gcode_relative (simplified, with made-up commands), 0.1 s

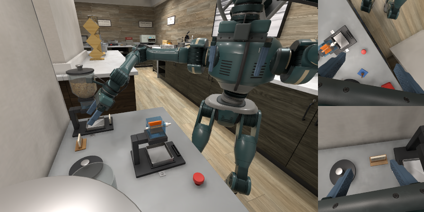R 524 -537 152, 51 -43 -75, -62 -78 2, 84. L 394 -37 376, 0 0 -100, 0 100 0, 110. Base. Camera 864 -44 461, -80 -40 -44, -44 90 1

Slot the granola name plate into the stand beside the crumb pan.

T1 G91 G1 X1.8 Y-11.2 Z-18.7 A-0.4 B-0.6 C-1.1 S83.8
